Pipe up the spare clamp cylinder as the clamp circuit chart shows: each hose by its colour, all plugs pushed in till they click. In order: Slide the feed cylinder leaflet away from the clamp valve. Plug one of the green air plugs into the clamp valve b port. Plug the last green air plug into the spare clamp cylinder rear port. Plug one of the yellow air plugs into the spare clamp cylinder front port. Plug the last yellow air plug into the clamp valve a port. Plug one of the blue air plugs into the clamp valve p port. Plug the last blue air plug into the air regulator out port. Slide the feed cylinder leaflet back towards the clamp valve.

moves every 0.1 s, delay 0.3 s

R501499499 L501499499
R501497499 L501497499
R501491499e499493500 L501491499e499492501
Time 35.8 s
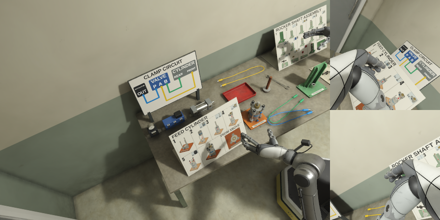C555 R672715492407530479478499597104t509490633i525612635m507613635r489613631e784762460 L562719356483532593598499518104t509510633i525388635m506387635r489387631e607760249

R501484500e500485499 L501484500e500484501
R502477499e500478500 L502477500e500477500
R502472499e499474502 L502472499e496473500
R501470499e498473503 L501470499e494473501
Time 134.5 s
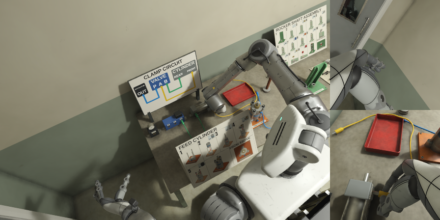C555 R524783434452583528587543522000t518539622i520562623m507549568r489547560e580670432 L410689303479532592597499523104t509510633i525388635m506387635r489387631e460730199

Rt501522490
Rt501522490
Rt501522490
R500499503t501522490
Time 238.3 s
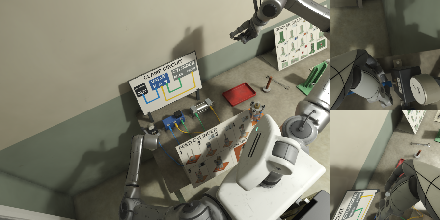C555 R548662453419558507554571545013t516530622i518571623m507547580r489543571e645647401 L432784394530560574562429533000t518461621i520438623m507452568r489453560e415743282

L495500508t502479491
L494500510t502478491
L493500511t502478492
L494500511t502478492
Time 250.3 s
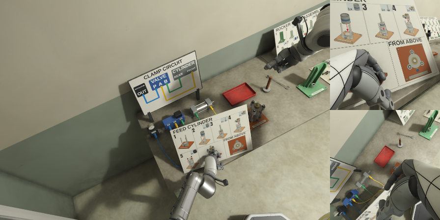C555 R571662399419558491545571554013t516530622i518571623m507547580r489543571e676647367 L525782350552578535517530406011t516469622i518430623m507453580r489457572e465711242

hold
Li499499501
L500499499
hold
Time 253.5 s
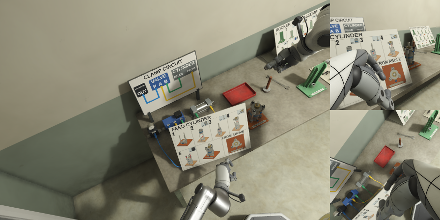C555 R571662399419558491545571554013t516530622i518571623m507547580r489543571e677647367 L535755327552578535517530406012t516469622i518429623m507453580r489457571e458710220

done
